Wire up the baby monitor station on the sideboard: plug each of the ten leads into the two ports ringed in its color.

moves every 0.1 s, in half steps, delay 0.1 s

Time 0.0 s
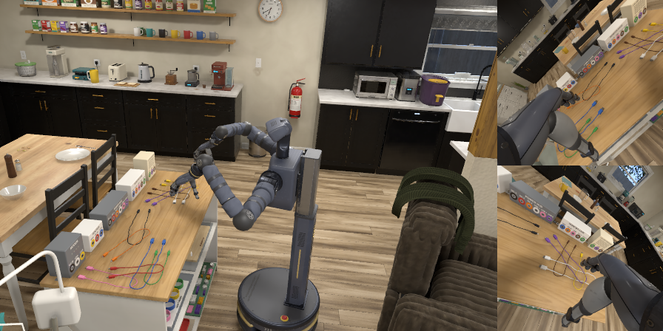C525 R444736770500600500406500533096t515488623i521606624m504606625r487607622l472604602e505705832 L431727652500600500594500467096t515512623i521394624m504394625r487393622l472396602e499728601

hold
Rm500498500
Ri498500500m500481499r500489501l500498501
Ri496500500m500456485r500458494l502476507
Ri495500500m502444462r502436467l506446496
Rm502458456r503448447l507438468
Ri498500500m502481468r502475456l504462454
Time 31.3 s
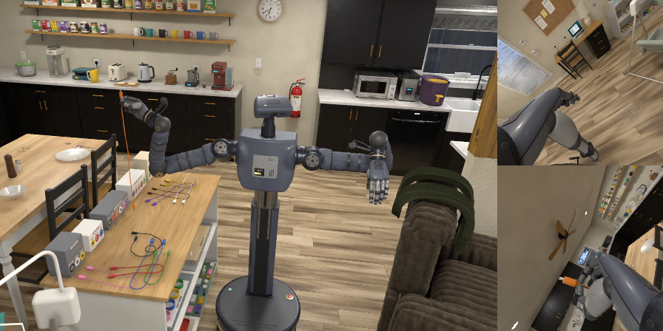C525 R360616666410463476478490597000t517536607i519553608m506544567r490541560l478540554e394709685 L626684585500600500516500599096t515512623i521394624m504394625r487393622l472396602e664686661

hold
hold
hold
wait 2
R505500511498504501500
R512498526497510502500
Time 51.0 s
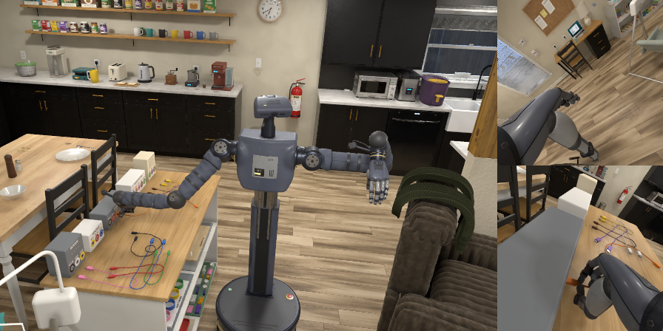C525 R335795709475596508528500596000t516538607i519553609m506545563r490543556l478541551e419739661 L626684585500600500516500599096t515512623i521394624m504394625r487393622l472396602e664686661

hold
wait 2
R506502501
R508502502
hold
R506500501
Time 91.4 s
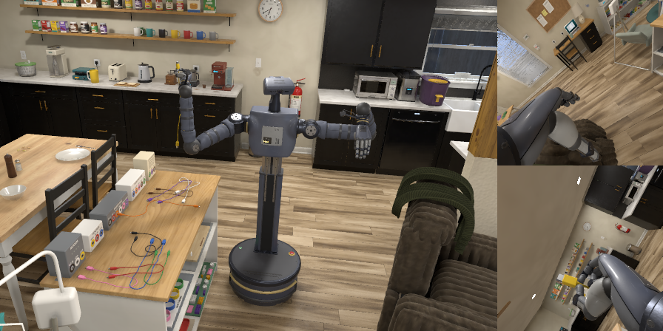C525 R404610810428468562566498575000t518536606i519553608m507544567r490542560l479540554e428707756 L644684696500600500516500599096t515512623i521394624m504394625r487393622l472396602e682686772

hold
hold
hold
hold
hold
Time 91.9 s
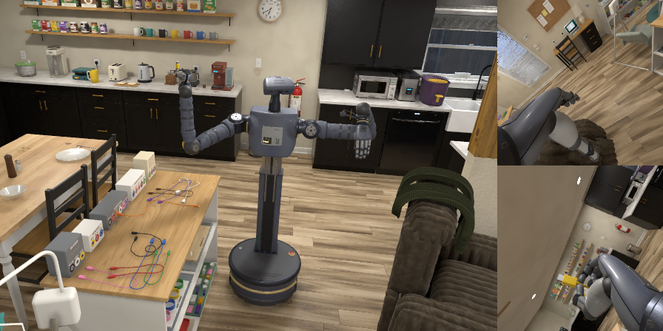C525 R404610810428468562566498575000t518536606i519553608m507544567r490542560l479540554e428707756 L644684696500600500516500599096t515512623i521394624m504394625r487393622l472396602e682686772

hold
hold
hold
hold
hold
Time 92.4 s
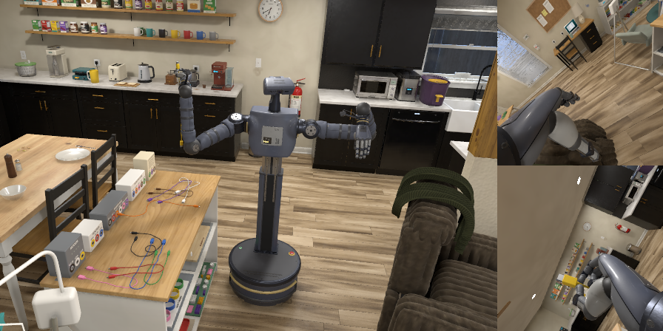C525 R404610810428468562566498575000t518536606i519553608m507544567r490542560l479540554e428707756 L644684696500600500516500599096t515512623i521394624m504394625r487393622l472396602e682686772

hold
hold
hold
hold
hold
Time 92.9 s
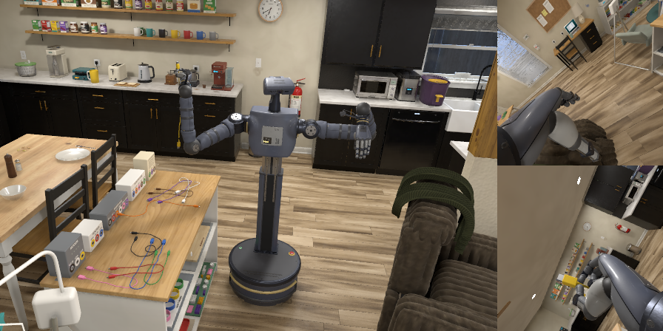C525 R404610810428468562566498575000t518536606i519553608m507544567r490542560l479540554e428707756 L644684696500600500516500599096t515512623i521394624m504394625r487393622l472396602e682686772

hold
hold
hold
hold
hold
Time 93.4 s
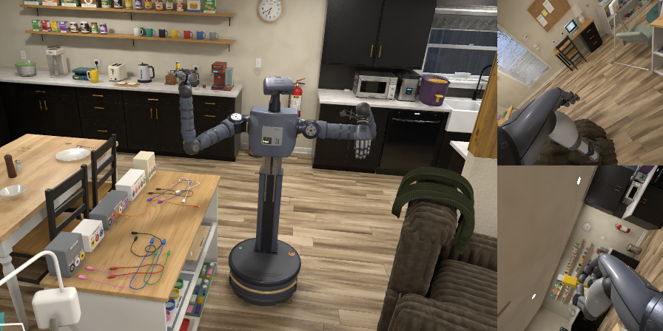C525 R404610810428468562566498575000t518536606i519553608m507544567r490542560l479540554e428707756 L644684696500600500516500599096t515512623i521394624m504394625r487393622l472396602e682686772

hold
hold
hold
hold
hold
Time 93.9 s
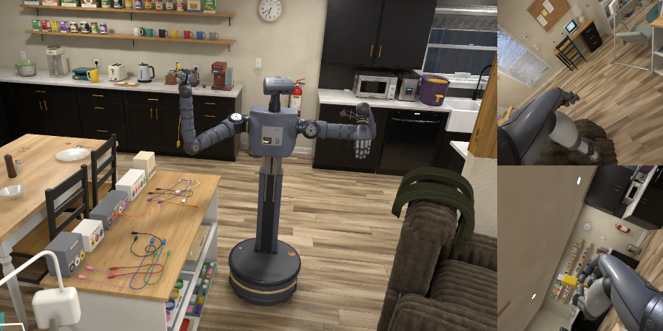C525 R404610810428468562566498575000t518536606i519553608m507544567r490542560l479540554e428707756 L644684696500600500516500599096t515512623i521394624m504394625r487393622l472396602e682686772

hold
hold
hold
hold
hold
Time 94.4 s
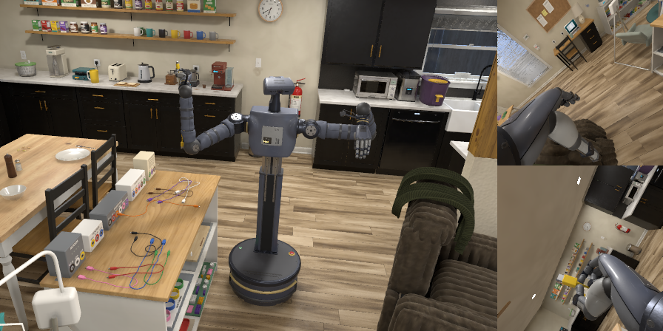C525 R404610810428468562566498575000t518536606i519553608m507544567r490542560l479540554e428707756 L644684696500600500516500599096t515512623i521394624m504394625r487393622l472396602e682686772

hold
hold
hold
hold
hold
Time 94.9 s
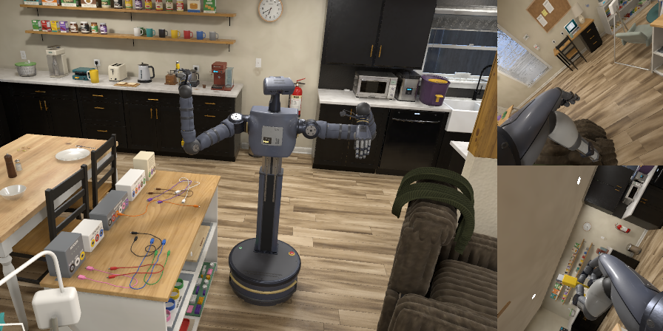C525 R404610810428468562566498575000t518536606i519553608m507544567r490542560l479540554e428707756 L644684696500600500516500599096t515512623i521394624m504394625r487393622l472396602e682686772

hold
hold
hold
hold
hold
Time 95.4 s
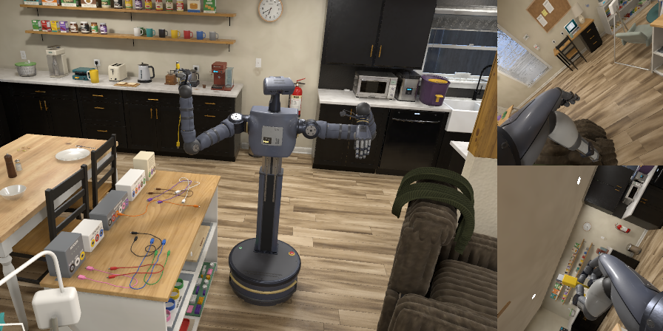C525 R404610810428468562566498575000t518536606i519553608m507544567r490542560l479540554e428707756 L644684696500600500516500599096t515512623i521394624m504394625r487393622l472396602e682686772

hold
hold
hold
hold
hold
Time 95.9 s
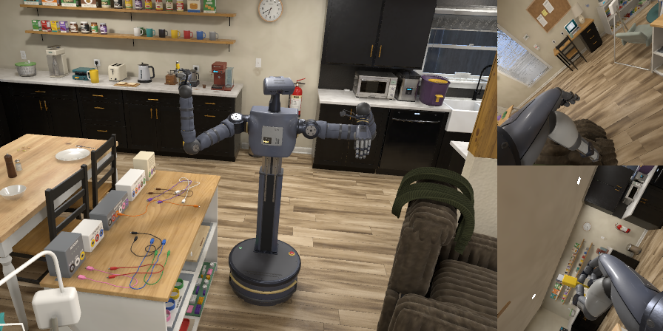C525 R404610810428468562566498575000t518536606i519553608m507544567r490542560l479540554e428707756 L644684696500600500516500599096t515512623i521394624m504394625r487393622l472396602e682686772

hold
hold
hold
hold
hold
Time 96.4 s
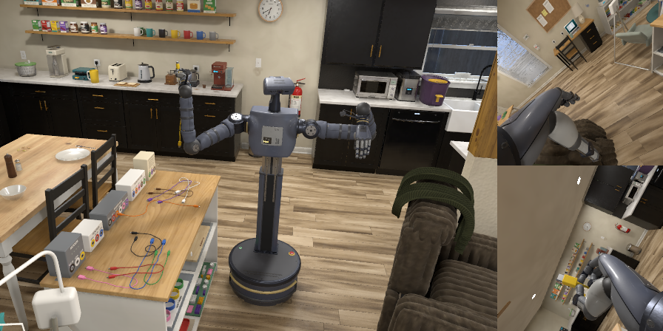C525 R404610810428468562566498575000t518536606i519553608m507544567r490542560l479540554e428707756 L644684696500600500516500599096t515512623i521394624m504394625r487393622l472396602e682686772

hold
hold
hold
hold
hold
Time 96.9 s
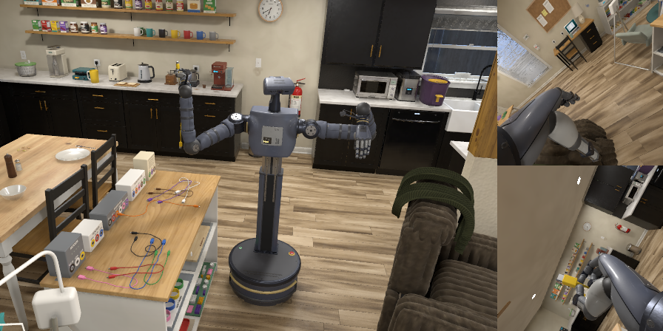C525 R404610810428468562566498575000t518536606i519553608m507544567r490542560l479540554e428707756 L644684696500600500516500599096t515512623i521394624m504394625r487393622l472396602e682686772

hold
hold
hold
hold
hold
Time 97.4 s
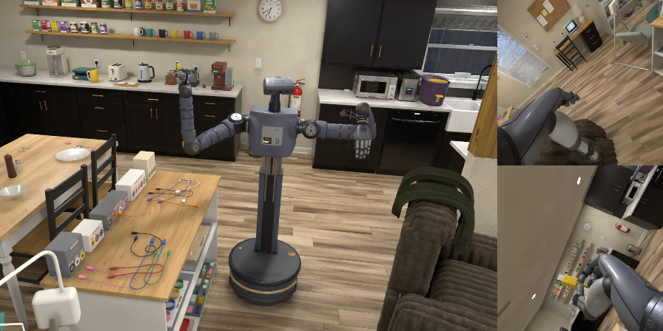C525 R404610810428468562566498575000t518536606i519553608m507544567r490542560l479540554e428707756 L644684696500600500516500599096t515512623i521394624m504394625r487393622l472396602e682686772

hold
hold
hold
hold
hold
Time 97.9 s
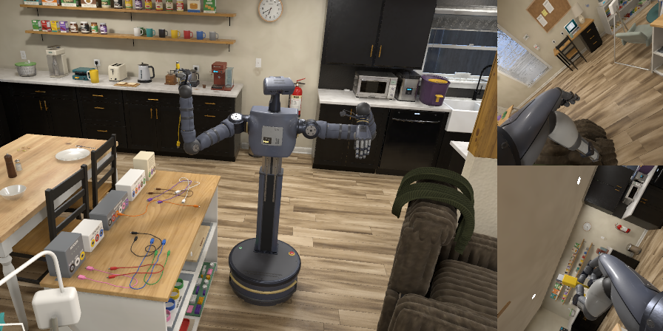C525 R404610810428468562566498575000t518536606i519553608m507544567r490542560l479540554e428707756 L644684696500600500516500599096t515512623i521394624m504394625r487393622l472396602e682686772

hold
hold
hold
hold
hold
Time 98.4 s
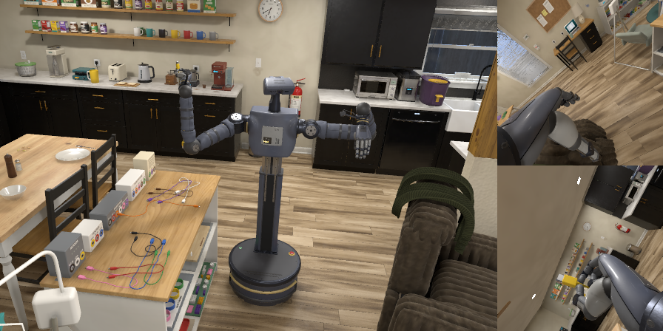C525 R404610810428468562566498575000t518536606i519553608m507544567r490542560l479540554e428707756 L644684696500600500516500599096t515512623i521394624m504394625r487393622l472396602e682686772

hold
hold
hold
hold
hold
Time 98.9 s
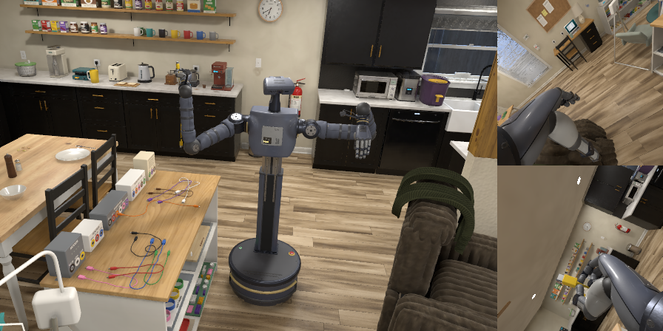C525 R404610810428468562566498575000t518536606i519553608m507544567r490542560l479540554e428707756 L644684696500600500516500599096t515512623i521394624m504394625r487393622l472396602e682686772

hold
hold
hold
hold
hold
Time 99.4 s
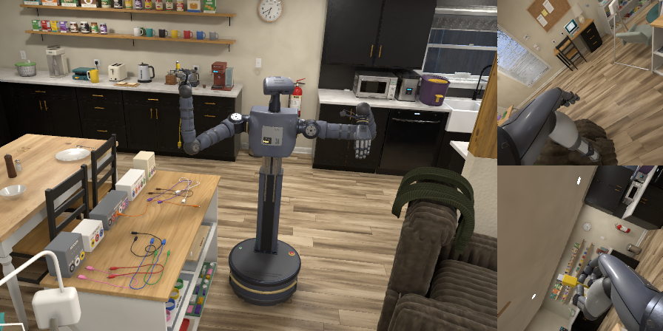C525 R404610810428468562566498575000t518536606i519553608m507544567r490542560l479540554e428707756 L644684696500600500516500599096t515512623i521394624m504394625r487393622l472396602e682686772

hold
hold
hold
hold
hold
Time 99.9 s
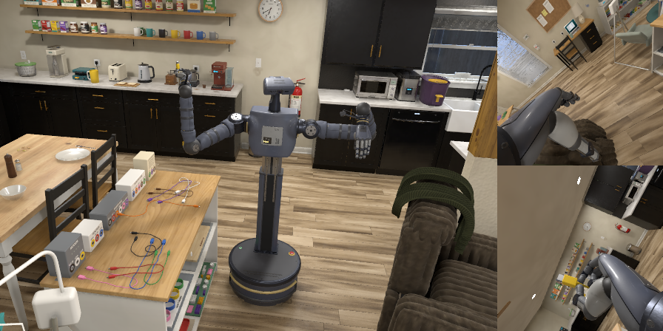C525 R404610810428468562566498575000t518536606i519553608m507544567r490542560l479540554e428707756 L644684696500600500516500599096t515512623i521394624m504394625r487393622l472396602e682686772

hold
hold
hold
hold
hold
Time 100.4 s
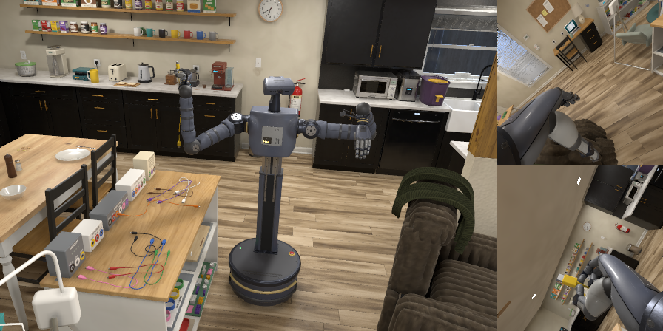C525 R404610810428468562566498575000t518536606i519553608m507544567r490542560l479540554e428707756 L644684696500600500516500599096t515512623i521394624m504394625r487393622l472396602e682686772

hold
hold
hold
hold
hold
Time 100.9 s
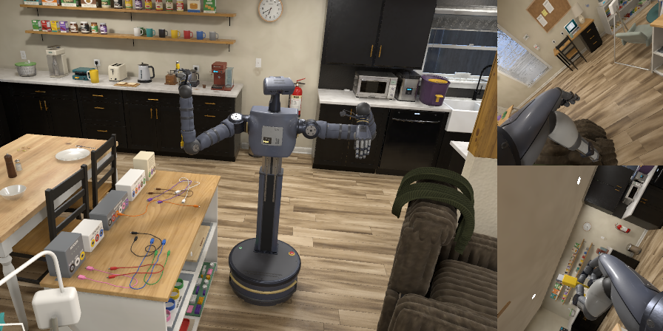C525 R404610810428468562566498575000t518536606i519553608m507544567r490542560l479540554e428707756 L644684696500600500516500599096t515512623i521394624m504394625r487393622l472396602e682686772

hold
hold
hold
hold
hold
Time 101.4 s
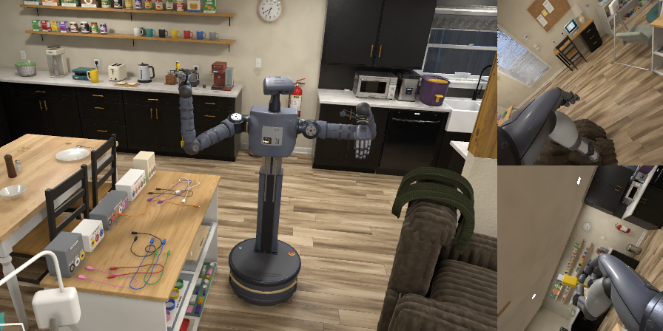C525 R404610810428468562566498575000t518536606i519553608m507544567r490542560l479540554e428707756 L644684696500600500516500599096t515512623i521394624m504394625r487393622l472396602e682686772

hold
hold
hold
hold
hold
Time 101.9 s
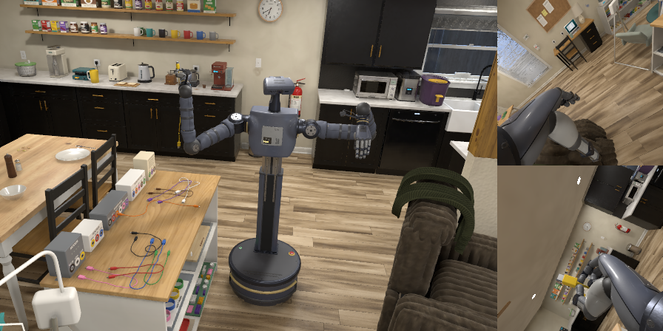C525 R404610810428468562566498575000t518536606i519553608m507544567r490542560l479540554e428707756 L644684696500600500516500599096t515512623i521394624m504394625r487393622l472396602e682686772

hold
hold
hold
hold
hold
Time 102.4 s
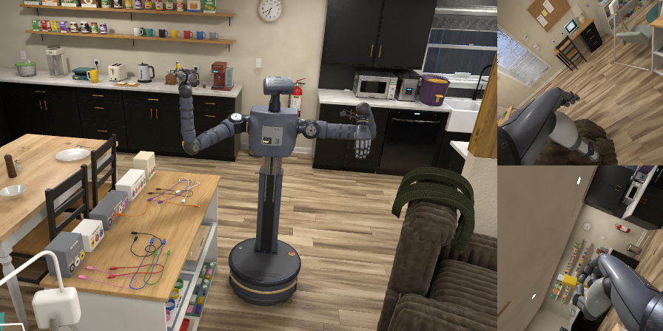C525 R404610810428468562566498575000t518536606i519553608m507544567r490542560l479540554e428707756 L644684696500600500516500599096t515512623i521394624m504394625r487393622l472396602e682686772

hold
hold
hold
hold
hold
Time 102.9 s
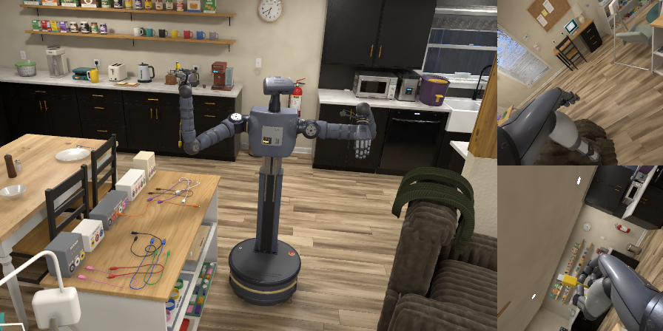C525 R404610810428468562566498575000t518536606i519553608m507544567r490542560l479540554e428707756 L644684696500600500516500599096t515512623i521394624m504394625r487393622l472396602e682686772

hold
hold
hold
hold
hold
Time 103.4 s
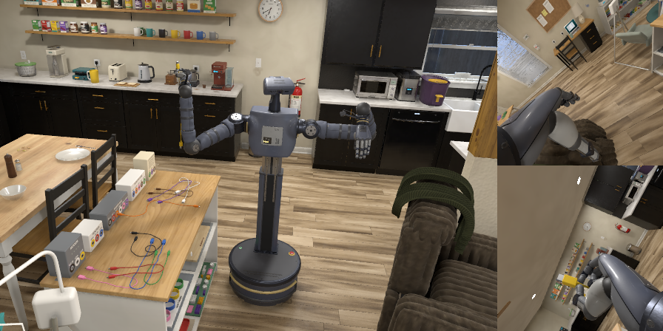C525 R404610810428468562566498575000t518536606i519553608m507544567r490542560l479540554e428707756 L644684696500600500516500599096t515512623i521394624m504394625r487393622l472396602e682686772

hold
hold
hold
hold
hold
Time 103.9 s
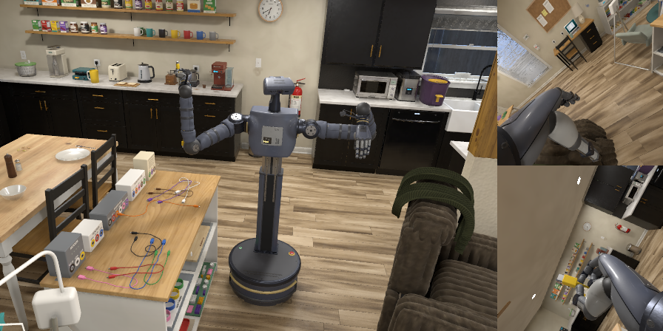C525 R404610810428468562566498575000t518536606i519553608m507544567r490542560l479540554e428707756 L644684696500600500516500599096t515512623i521394624m504394625r487393622l472396602e682686772

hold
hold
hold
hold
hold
